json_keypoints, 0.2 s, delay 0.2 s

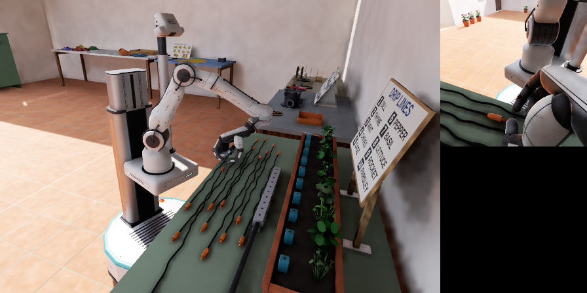R 407 147 824, 22 -48 -85, -91 -42 0, 4, tips 24 48 154, 25 86 157, 9 62 105, -14 57 94, -30 56 84. Base. Camera 1108 -687 1420, -60 68 -43, 74 67 3
{"arm": {"points": [380.4, 204.7, 926.1, 417.8, 152.6, 824.0, 395.8, 142.3, 824.0], "thumb": [24.5, 48.2, 154.1], "index": [25.1, 85.9, 156.7], "middle": [9.2, 61.7, 105.0], "ring": [-14.1, 57.2, 93.8], "little": [-30.1, 55.7, 84.4]}, "base": [0.0, 0.0, 0.000]}

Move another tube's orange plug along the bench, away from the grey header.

{"arm": {"points": [388.2, 186.5, 922.9, 425.3, 134.9, 820.4, 403.3, 124.6, 820.5], "thumb": [24.4, 47.6, 154.1], "index": [25.1, 85.4, 156.5], "middle": [9.1, 62.0, 104.6], "ring": [-14.2, 57.2, 93.1], "little": [-30.0, 55.7, 83.7]}, "base": [-0.1, -0.1, 0.000]}
